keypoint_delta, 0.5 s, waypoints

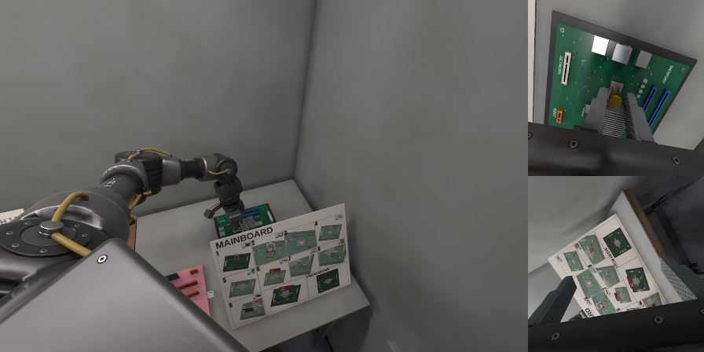R 262 644 73, -6 51 86, -16 84 -51, 110. L -117 756 523, 0 100 0, -39 0 92, 22. Base. Head 34 43. Camera 1624, 0 69 73, 100 0 0

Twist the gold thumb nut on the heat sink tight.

R499499499501500500502501500 L500500500475500466525500534 B500500500
